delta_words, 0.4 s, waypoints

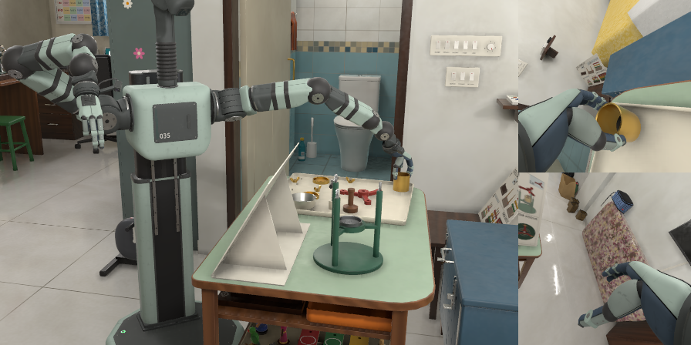R -408 336 1393, 1 100 -1, 32 -1 -95, 74, tips 13 -4 105, 20 83 105, 5 83 105, -8 34 55. L 524 616 2003, -1 100 -1, -83 -1 -56, 51, tips 13 -7 104, 20 -70 105, 5 -71 105, -8 -34 49. Base. Camera 678, 0 29 96, 100 0 0

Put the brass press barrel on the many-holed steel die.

R left 1 tipaway 0 L left 26 up 76 near 54 cw 4 close 15t501479497i499511499m500510498r500500499 B500500500
